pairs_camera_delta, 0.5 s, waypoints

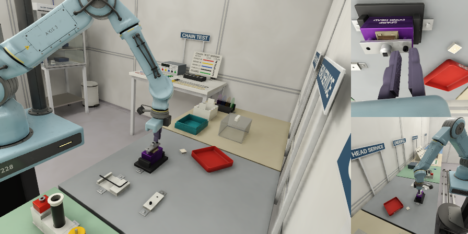R -69 77 814, -10 92 39, 33 -34 88, 12. Camera 498, 10 -91 -39

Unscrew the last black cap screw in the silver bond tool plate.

position x=+4 y=+3 z=-5 rotation rx=-6.9 ry=+61.2 rz=+26.0 grip=-1
